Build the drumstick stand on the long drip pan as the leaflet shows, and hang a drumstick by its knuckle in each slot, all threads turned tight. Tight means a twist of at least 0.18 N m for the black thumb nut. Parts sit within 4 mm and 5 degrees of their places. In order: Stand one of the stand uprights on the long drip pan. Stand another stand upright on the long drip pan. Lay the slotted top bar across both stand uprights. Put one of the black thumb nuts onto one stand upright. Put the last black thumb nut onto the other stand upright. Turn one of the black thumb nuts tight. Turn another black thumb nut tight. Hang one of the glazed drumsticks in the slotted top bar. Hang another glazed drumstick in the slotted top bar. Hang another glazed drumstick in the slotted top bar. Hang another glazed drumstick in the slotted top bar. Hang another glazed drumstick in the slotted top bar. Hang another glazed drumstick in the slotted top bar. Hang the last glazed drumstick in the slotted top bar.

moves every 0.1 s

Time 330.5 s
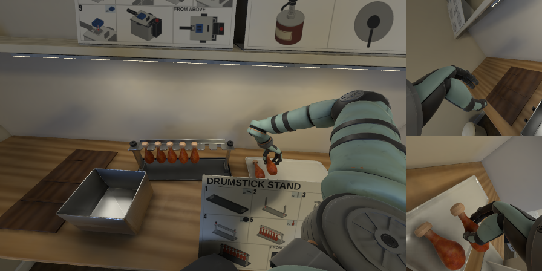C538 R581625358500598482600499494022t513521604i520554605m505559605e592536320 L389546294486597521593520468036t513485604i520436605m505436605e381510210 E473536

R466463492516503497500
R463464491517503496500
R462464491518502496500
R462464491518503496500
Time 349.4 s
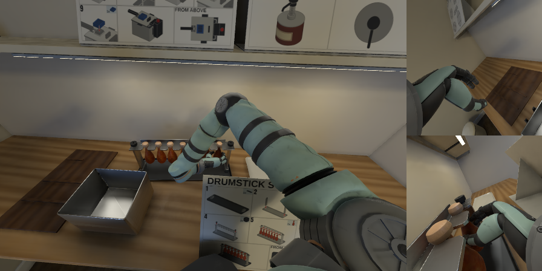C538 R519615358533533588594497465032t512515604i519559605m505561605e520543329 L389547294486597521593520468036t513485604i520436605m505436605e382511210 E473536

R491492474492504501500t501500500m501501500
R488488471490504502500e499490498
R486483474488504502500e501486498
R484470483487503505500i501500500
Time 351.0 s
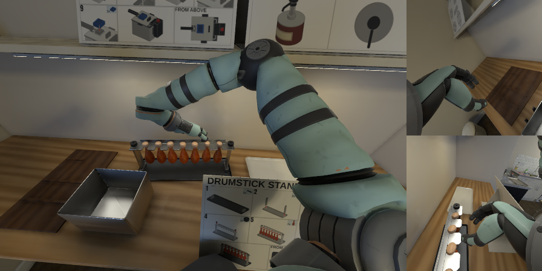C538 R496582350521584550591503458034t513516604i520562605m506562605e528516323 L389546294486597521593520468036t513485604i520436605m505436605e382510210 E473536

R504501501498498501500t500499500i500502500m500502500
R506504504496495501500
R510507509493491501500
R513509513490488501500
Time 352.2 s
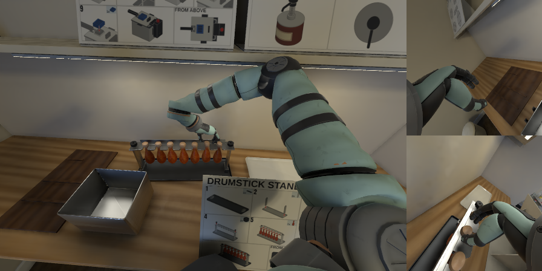C538 R506597361501597523600500496037t513515604i520564605m506564605e543523330 L389547294486597521593520468036t513485604i520436605m505436605e382511210 E473536

R501510499t500505500i500495500m500495500
R501506499t500505500
R501503499t500505500i500495500m500495500
Rt500504500i500495500m500495500
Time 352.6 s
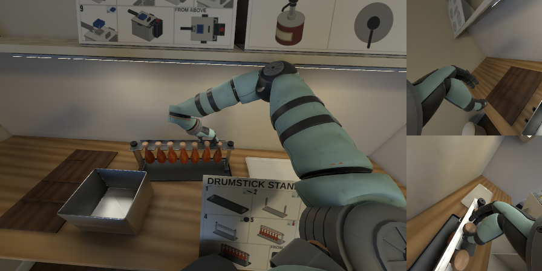C538 R506601361501597523600500496026t513520604i520558605m506559605e543525331 L389547294486597521593520468036t513485604i520436605m505436605e382511210 E473536

Rt500499500i500495500m500495500
Ri500495500m500495500
Ri500495500m499500500
Ri500495500m500501500
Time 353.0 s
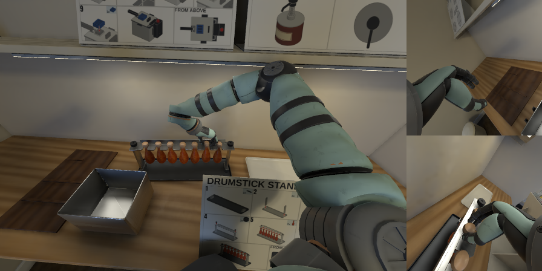C538 R506601361501597523600500496023t513518605i521553606m505555605e543525331 L389547294486597521593520468036t513485604i520436605m505436605e382511210 E473536

Rt500501500i499499500m500499500
Rt500506499i499498499m500497499
Rt500508499i499497499m500496499
Rt500506499
Rt500506499i499496499
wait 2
R501498498m500497499
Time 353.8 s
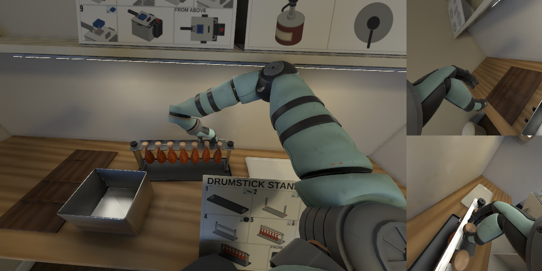C538 R506601361501597523600500496020t513520604i520553606m505554605e543525331 L389547294486597521593520468036t513485604i520436605m505436605e382511210 E473536

hold
R501498498
R501499497t500506499
hold
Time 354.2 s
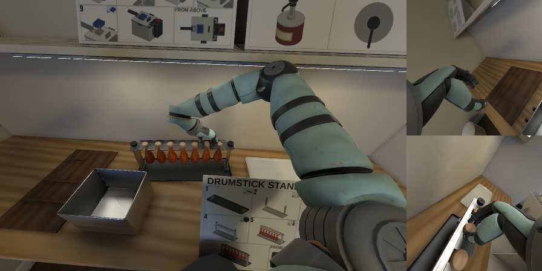C538 R506601361501597524600500496020t513520604i520553605m506554605e543525331 L389547294486597521593520468036t513485604i520436605m505436605e382511210 E473536

Rt500505499i500497499
Rt500502500i500499500m500499500
Rt500499500i500501500m500501500
Rt500498500i500502500m500502500
Rt500498500i500502500m500502500
Rt500497500i500503500m500503500
Rt500495500i500507500m500506500
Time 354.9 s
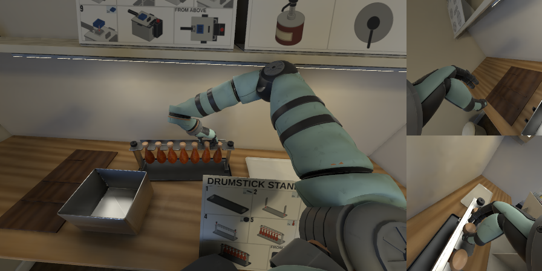C538 R506601361501597523600500496025t513518605i520555606m506556605e543525331 L389547294486597521593520468036t513485604i520436605m505436605e382511210 E473536

Ri500509500m500508500
Rt500498500
hold
hold
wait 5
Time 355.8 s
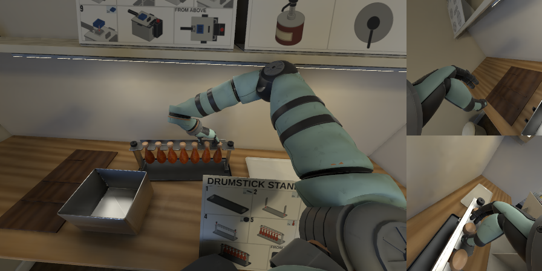C538 R506601361501597523600500496037t512514605i520564606m506564605e543525331 L389547294486597521593520468036t513485604i520436605m505436605e382511210 E473536

R501492499
R500484498501500500500
R499477494504503500500
R498472489507507500500
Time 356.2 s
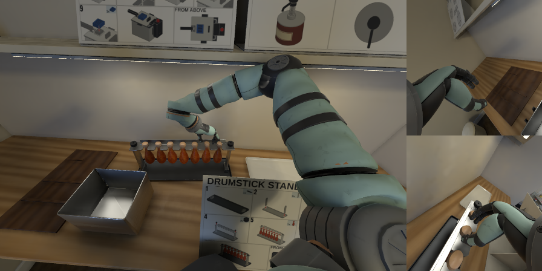C538 R506595360501597526600500494037t512514605i520564606m506564605e543521329 L389547294486597521593520468036t513485604i520436605m505436605e382511210 E473536

R496470483510511499500
R494471480511513499500
R495475483510511500500
R496481487508509500500
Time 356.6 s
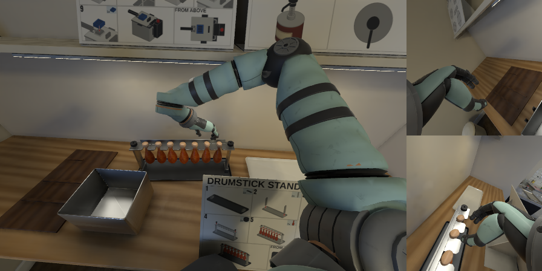C538 R504583353507591540598502478037t512514605i520564606m506564605e542514326 L389547294486597521593520468036t513485604i520436605m505436605e382511210 E473536

R498488492505506500500
R500494496
hold
hold
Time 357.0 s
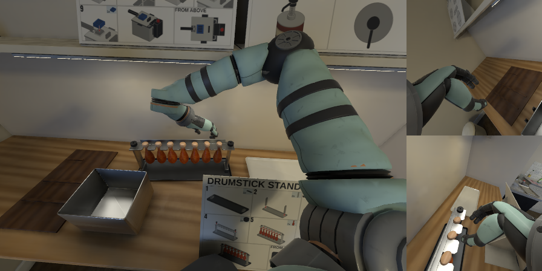C538 R503580351509589544596503473037t512514605i520564606m506564605e540512324 L389547294486597521593520468036t513485604i520436605m505436605e382511210 E473536

hold
R498502502499498500500
R495507505496496500500
R490514510492492500500
